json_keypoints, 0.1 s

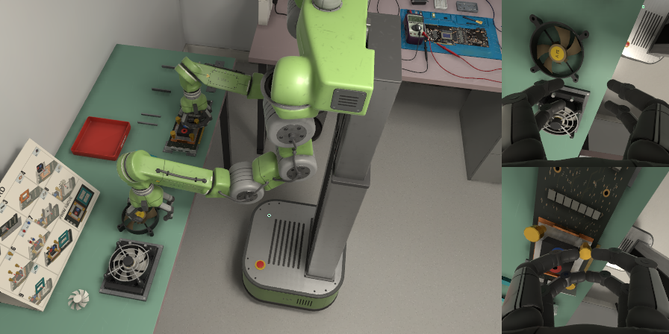R 439 -137 42, -2 6 -100, -91 -41 -1, 14, tips 18 -15 131, 18 15 131, -18 6 130, -18 -6 130. L 457 298 115, 0 0 -100, -97 -24 0, 61, tips 18 38 141, 18 -38 140, -18 -39 140, -18 39 140. Base. Camera 43 892 1295, 11 -57 -82, -98 -18 0
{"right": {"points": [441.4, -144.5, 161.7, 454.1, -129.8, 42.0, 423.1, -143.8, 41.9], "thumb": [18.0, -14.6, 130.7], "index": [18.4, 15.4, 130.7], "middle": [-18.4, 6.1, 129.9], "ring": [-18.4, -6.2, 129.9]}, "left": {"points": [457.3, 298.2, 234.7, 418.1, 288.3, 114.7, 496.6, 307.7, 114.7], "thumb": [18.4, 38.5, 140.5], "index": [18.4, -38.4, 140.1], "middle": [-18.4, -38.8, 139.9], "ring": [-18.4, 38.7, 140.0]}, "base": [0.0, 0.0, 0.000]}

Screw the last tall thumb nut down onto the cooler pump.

{"right": {"points": [446.5, -142.8, 161.1, 457.6, -135.4, 41.4, 437.6, -133.9, 41.4], "thumb": [18.1, -10.9, 129.0], "index": [18.4, 7.9, 127.1], "middle": [-18.4, 2.2, 127.9], "ring": [-18.4, -2.2, 127.9]}, "left": {"points": [457.6, 298.3, 234.6, 418.2, 288.3, 114.6, 497.0, 307.8, 114.5], "thumb": [18.4, 38.6, 140.5], "index": [18.4, -38.4, 140.2], "middle": [-18.4, -38.7, 139.7], "ring": [-18.4, 39.0, 140.1]}, "base": [-0.1, 0.0, 0.000]}
